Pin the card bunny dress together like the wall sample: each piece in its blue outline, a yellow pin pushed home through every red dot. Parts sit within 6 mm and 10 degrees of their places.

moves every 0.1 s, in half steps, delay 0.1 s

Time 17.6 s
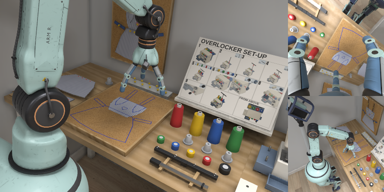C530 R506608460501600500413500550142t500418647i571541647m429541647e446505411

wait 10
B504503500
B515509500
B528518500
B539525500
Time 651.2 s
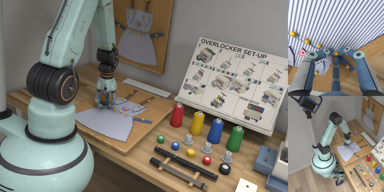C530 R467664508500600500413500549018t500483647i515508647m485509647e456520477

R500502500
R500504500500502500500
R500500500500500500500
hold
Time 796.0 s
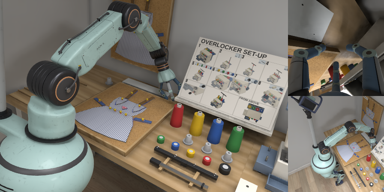C530 R550662540541587475575451454055t500464646i530518646m470518646e483557498

Ri504502501
hold
hold
hold
hold
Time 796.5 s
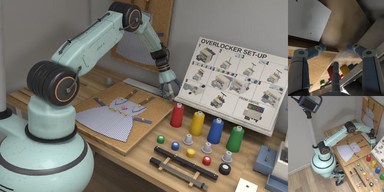C530 R550663539541587475575451454061t500462646i534519647m466519646e483557498

hold
R500502503
R500504503
hold
R500500500
Rt500498501
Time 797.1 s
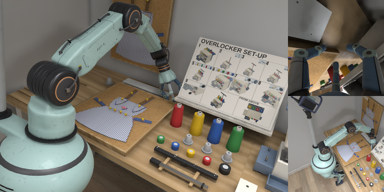C530 R550663540541587475575452455061t500462646i534519647m466519646e483557498

hold
hold
hold
hold
R502502501t500498500
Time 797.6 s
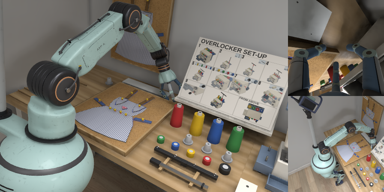C530 R550663540541587475575452454061t500462647i534519647m466519646e483557498

R502502504
R504502505t500497500
R504502505
R503504502
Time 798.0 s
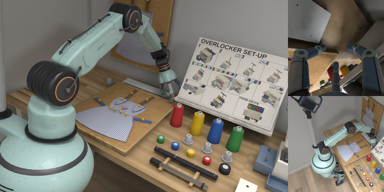C530 R551663541541588475575452455062t500461646i534519647m466519646e483558498

R503504502t500498501
R505504504
R504506505
R504504505t500501500
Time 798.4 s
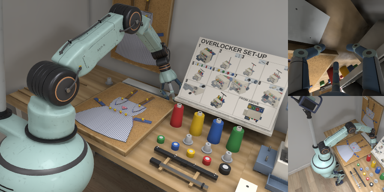C530 R551664542541588475575452454063t500460647i534519647m466519646e484560499

hold
R502500504
hold
hold
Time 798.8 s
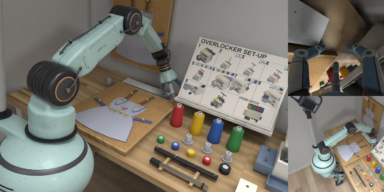C530 R552664542541587475575452455062t500461647i534519647m466519646e484560499

hold
R500494500
R497490500
R490490497
R482494497
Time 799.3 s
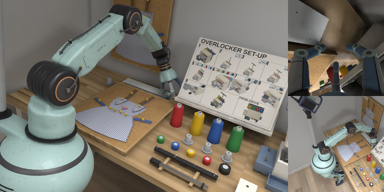C530 R551662542541587475575451455062t500461647i534519647m466519646e483559499

R480502497
R480506500
R487504500
hold
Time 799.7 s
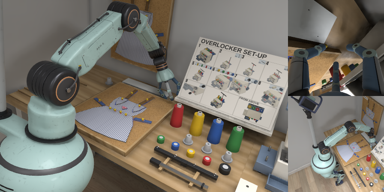C530 R547663542541587475575451455062t500461647i534519647m466519646e481557499

hold
R500506500
R500512500
R501514498
R505510496
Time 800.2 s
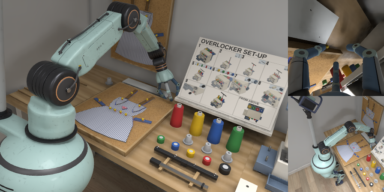C530 R547664542541587475575451454062t500461647i534519647m466519646e482558499

R509506495
R512502491
R508502493
R504500498
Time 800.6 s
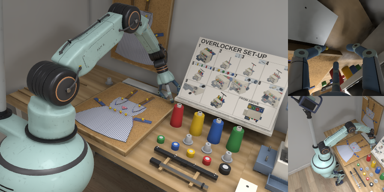C530 R549665540541587475575452454062t500461647i534519647m466519646e483559499

R500492500
R499486502
R501484498
R508486496
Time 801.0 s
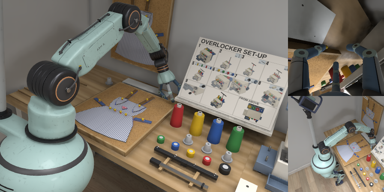C530 R549663540541587475575451455062t500461647i534519647m466519646e482557498

R513492493
R515496491
R510500493
R505502496
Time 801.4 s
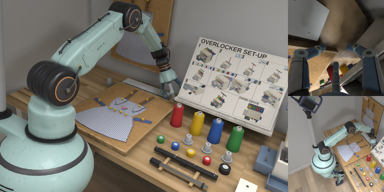C530 R551662539541587475575451454062t500461647i534519647m466519646e484557497

hold
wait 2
R498502499
hold
hold
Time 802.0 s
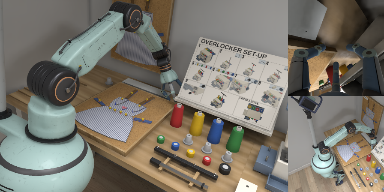C530 R552662538541587475575451454062t500461647i534519647m466519646e484557497

hold
R500502500
hold
R500502500
hold
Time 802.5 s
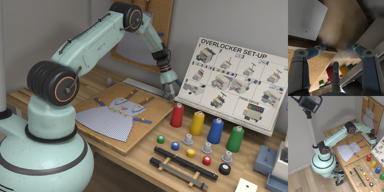C530 R552663538541587475575451454062t500461647i534519647m466519646e484557497

R500502500
hold
R500502500
hold
R500502500
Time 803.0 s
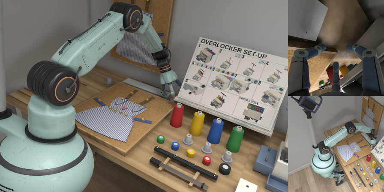C530 R552663538541587475575451454062t500461647i534519647m466519646e484557497

R500502500
hold
R500502500
hold
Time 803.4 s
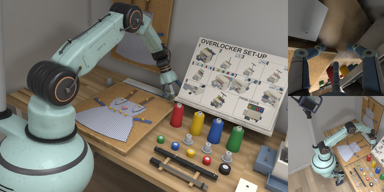C530 R552663538541587475575451454062t500461647i534519647m466519646e484558497

hold
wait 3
R500494500
R497490500
R493492502
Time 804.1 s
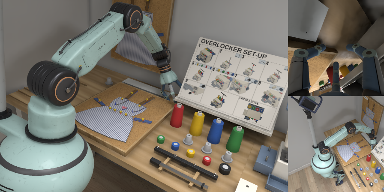C530 R552663538541587475575451454062t500461647i534519647m466519646e484557497

R490496507
R490500507
hold
R497502500
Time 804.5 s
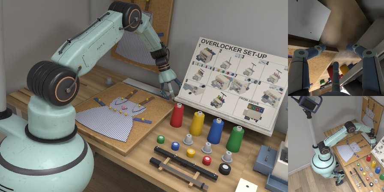C530 R550662540541587475575451455062t500461647i534519647m466519646e483557498

hold
hold
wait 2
R503502500
hold
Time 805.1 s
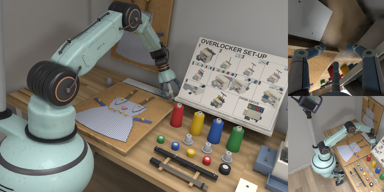C530 R550662540541587475575451454062t500461647i534519647m466519646e483557498

R500502500
hold
hold
R500502500
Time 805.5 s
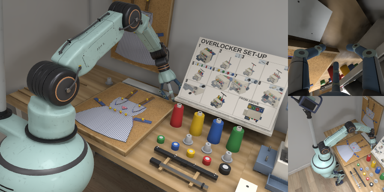C530 R550663540541587475575451454062t500461647i534519647m466519646e483557498

hold
R500500500
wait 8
Rt500500499
R502502501
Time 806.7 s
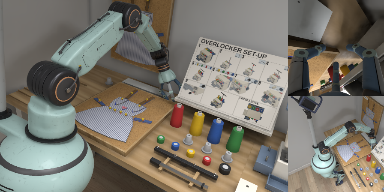C530 R550663540541587475575451454062t500461647i534519647m466519646e483557498

hold
R503500502
R504500505t500499501
hold
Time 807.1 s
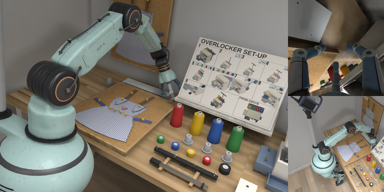C530 R550663540541587475575451454062t500461646i534519647m466519646e483558498

R502502504t500500501
R504502505
R502500504
R500496500t500499500
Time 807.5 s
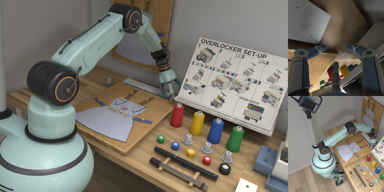C530 R551663541541587475575452455062t500461647i534519647m466519646e483559499

R496492499
R491492498
R484496501
R482502504
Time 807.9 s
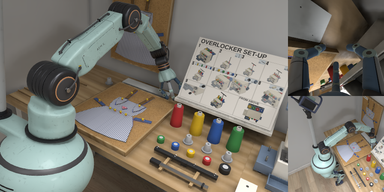C530 R549662541541587475575451454062t500461647i534519647m466519646e482557498

R488504503
hold
R499500502
hold
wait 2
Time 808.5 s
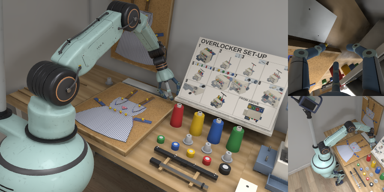C530 R547662542541587475575451455062t500461647i534519647m466519646e481557499

R508498493
R516498489
R515500491
R509502495
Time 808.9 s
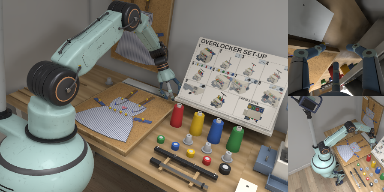C530 R549662540541587475575452454062t500461647i534519647m466519646e483557498

hold
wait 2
R500502500
hold
R500502500
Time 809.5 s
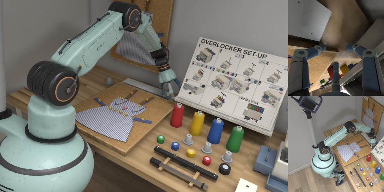C530 R550662540541587475575451455062t500461647i534519647m466519646e483557498

hold
R500502500
hold
hold
hold
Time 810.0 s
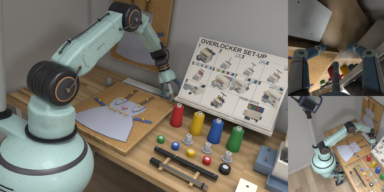C530 R550663540541587475575451455062t500461647i534519647m466519646e483557498

R500502500
hold
R500500500
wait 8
R502502501
R502502504
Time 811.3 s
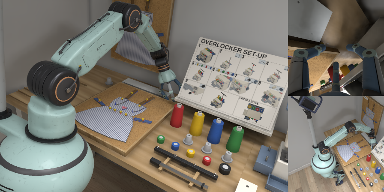C530 R550663540541587475575451454062t500461646i534519647m466519646e483557498

R504502505
R504502505
R504502505
hold
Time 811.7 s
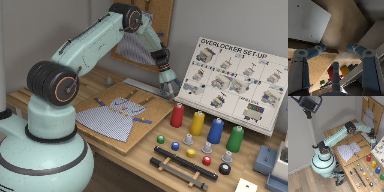C530 R550663541541587475575452455061t500462646i534519647m466519646e483559498

R503498502
R502496501
R496494499
R487492497
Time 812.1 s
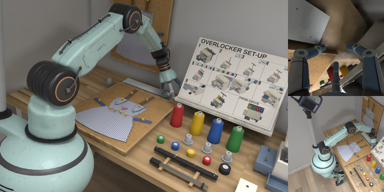C530 R551662541541587475575452455062t500461647i534519647m466519646e483558498

R483496499
R482502501
R488504503
hold
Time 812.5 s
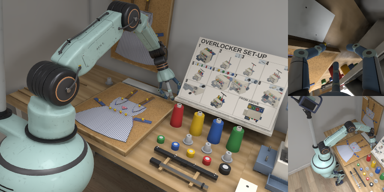C530 R547662541541587475575451455062t500461647i534519647m466519646e481556499

hold
hold
R497506500
R497514500
R498516499
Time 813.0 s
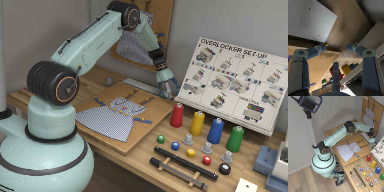C530 R547663541541587475575451454062t500461647i534519647m466519646e481557499

R502512497
R506506495
R508504493
R509502492
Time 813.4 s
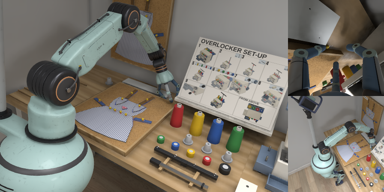C530 R547665541541587475575452454062t500461647i534519647m466519646e482558499

R510500493
hold
hold
hold
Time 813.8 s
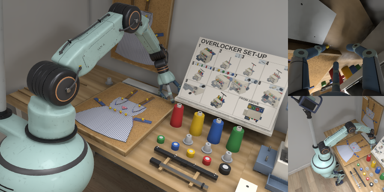C530 R549665540541588475575452454062t500461647i534519647m466519646e483558499

R500492500
R499484502
R503482500
R505486496
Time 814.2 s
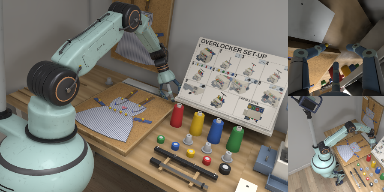C530 R549663540541587475575451454062t500461647i534519647m466519646e483557498

R510494493
R513500493
R509504495
R503504500
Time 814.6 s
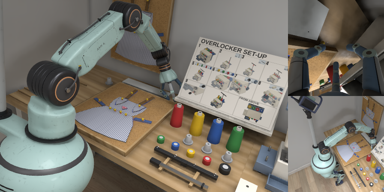C530 R551662539541587475575452454062t500461647i534519647m466519646e484557497

R500504500
R500506500
R500504500
hold
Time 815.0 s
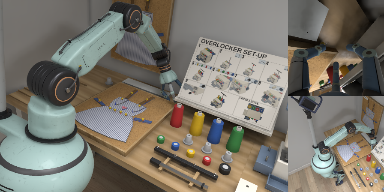C530 R551663539541587475575452454061t500462646i534519647m466519646e484557497

hold
R502502501
R502502504
R504500505t500498501
R504502505
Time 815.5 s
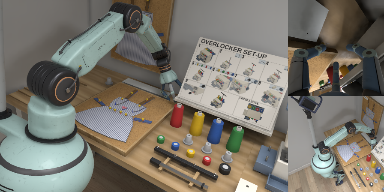C530 R552663539541587475575452455061t500462646i534519647m466519646e484558498

R504502505
R504502505
R504504505t500498500
Rt500498500
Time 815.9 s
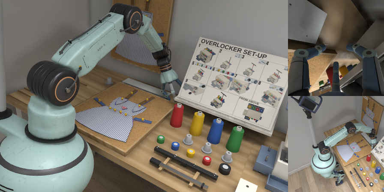C530 R552663541541588475575452454061t500462647i534519647m466519646e484559498

R503504502
R505502504
R503500502t500497501
R502496501
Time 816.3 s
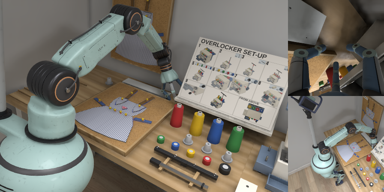C530 R553663541541588475575452454061t500462646i534519647m466519646e484560498

R494492498t500497501
R485492496
R481496495t500501499
R482502497
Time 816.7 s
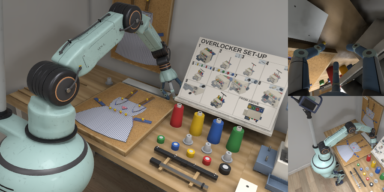C530 R550662540541587475575451455063t500459647i534519647m466519646e483557498

R490504497
Rt500501500
R500500500
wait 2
R500506500
R502514501
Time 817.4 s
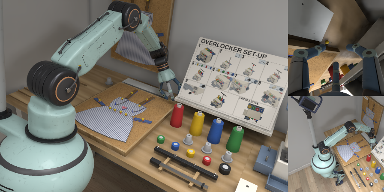C530 R549662540541587475575451455062t500461646i534519647m466519646e482557498

R502516501
R503512500
R504508498
R506504495
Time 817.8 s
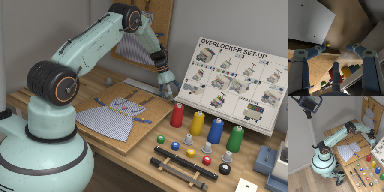C530 R549665540541587475575451454062t500461646i534519647m466519646e483559499

R508500496
R508500496
R508500499
R508500499
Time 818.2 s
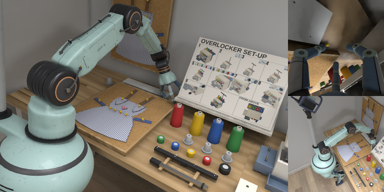C530 R551665539541587475575451454062t500461646i534519647m466519646e484559498

R508500499
R508500499
R508500499
R508500499
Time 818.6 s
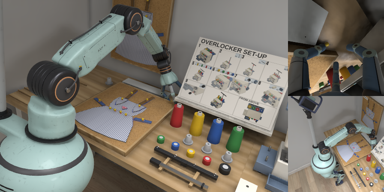C530 R553665539541587475575451455062t500461646i534519647m466519646e485560498

hold
R501500498
hold
hold
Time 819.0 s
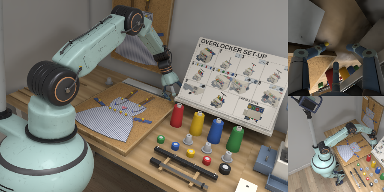C530 R554665539541587475575451455062t500461646i534519647m466519646e485560498

hold
R503500500
R506500499
R507500500
R506500499
hold
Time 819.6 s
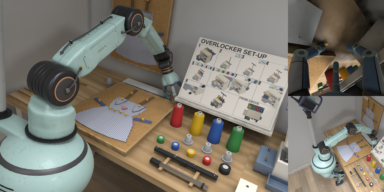C530 R555665539541587475575451454062t500461646i534519647m466519646e486561498

hold
R499494502
R496486502t500506500i495497500m505498500
R490480503t500512500i490494500m510494500
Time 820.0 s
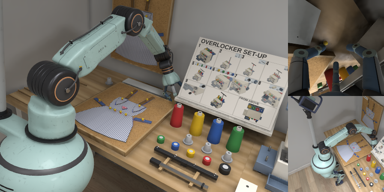C530 R555664539541587475575451455062t500461646i534519647m466519646e485560498

R487478507t500512500i490494500
R487480510t500512500i489494500m510494500
R489486511t500512500i489494500m510494500
R490490510500498503500t500507500i490495500m510494500
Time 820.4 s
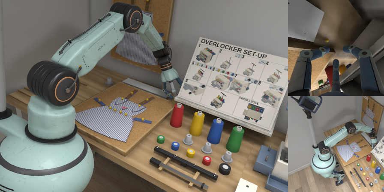C530 R552660541541587475575451454035t500476647i523513647m477513646e483557498

R493494510501496506500t500505500i495497500m504498500
R495498506501492508500t500503500i496498500m504498500
R496504505501490511500t500504499i496498498m503498499
R499504504503490512500t500501500i499499500m502499500
